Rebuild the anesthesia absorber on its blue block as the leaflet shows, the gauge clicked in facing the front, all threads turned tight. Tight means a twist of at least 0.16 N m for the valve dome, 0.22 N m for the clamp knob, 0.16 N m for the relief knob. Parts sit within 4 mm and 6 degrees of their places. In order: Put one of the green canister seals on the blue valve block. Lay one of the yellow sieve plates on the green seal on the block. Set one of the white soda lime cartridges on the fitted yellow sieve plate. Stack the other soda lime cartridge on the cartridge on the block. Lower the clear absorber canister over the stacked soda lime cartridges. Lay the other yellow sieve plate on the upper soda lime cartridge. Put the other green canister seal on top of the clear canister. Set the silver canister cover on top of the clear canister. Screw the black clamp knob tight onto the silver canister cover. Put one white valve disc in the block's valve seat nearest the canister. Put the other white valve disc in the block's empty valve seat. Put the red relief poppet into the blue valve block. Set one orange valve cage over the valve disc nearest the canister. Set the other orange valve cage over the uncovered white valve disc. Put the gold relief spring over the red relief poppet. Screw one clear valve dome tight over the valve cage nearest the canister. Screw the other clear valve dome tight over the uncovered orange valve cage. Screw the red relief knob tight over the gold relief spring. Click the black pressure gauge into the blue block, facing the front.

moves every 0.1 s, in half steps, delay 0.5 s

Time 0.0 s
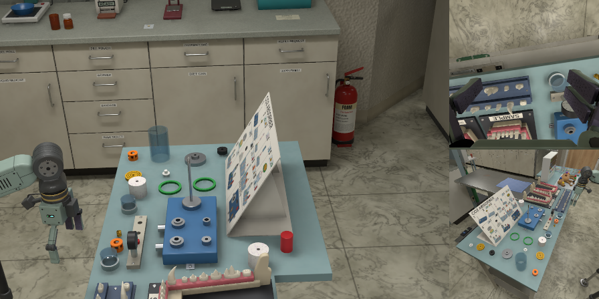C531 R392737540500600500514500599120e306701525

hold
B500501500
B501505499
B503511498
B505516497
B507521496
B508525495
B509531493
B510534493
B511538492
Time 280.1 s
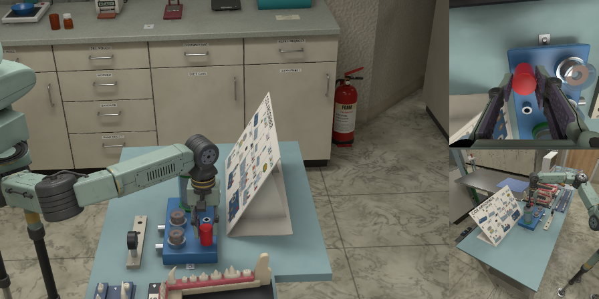C531 R478752572500600500402500517034e397696531

hold
R498500499500500500510
hold
hold
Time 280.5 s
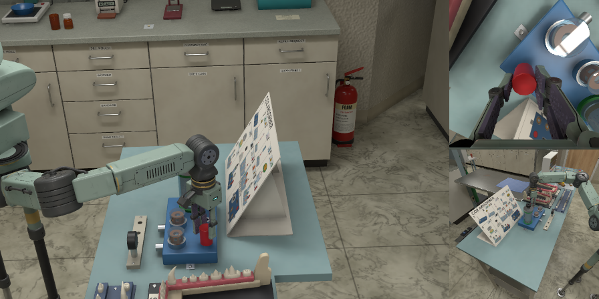C531 R478752572500600500431500572034e396693532

hold
R500500500499474502500
R500500500500430500500
R500500500500396500500
R500502500500384500500
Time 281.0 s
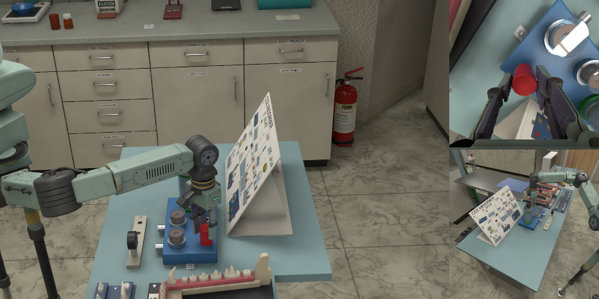C531 R477752572500600500431500573039e396693532

R502502501500380500500
R502500501500382500500
R500500500500384500500e508530493
R499500502500382500500
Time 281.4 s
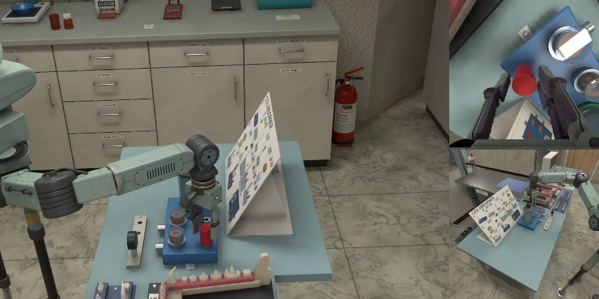C531 R477752572500600500417500555044e397694532

R500500500500382500500
R500500500500382500500
R500500500502380501500
R500502500500382500500
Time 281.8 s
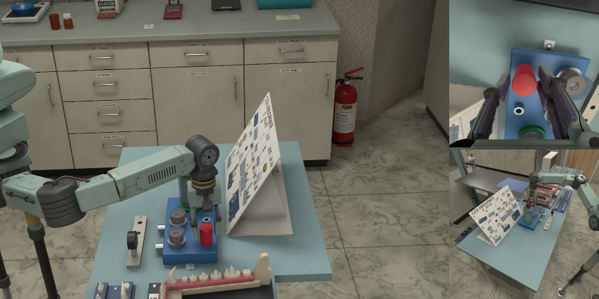C531 R478752572500600500403500475044e398699531

R500500500500382500500
R500500500500382500500
R500500500500380500500
R500500500500382500500e497492500
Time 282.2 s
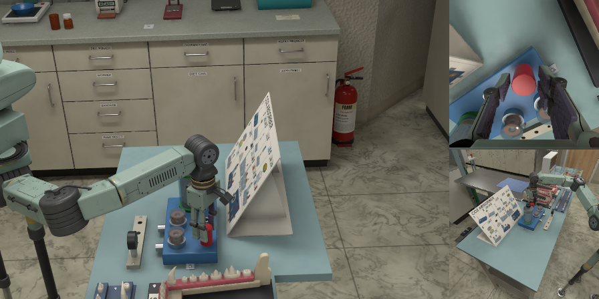C531 R477752572500600500454500411044e399704529

R500500500500384500500
R500498500500384500500
R500500500499384502500
R500500500500380500500
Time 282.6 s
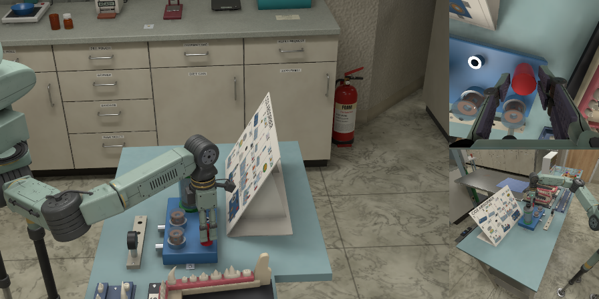C531 R477752572500600500536500407044e400708529

R500500500500382500500e497488500
R500502500500382500500
R500500500500410500487
R500500500502452501500
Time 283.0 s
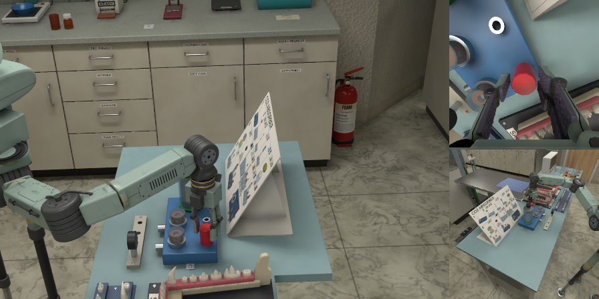C531 R477752572500600500594500465044e400708529

hold
hold
hold
hold
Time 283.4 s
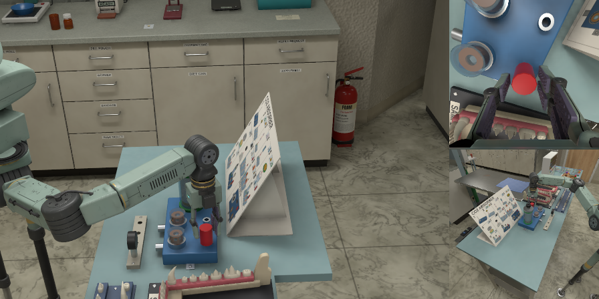C531 R477752572500600500588500547044e399707529

R500500500497526500496
R500500500497570500500
R500500500500604500500
R500500500500614500500
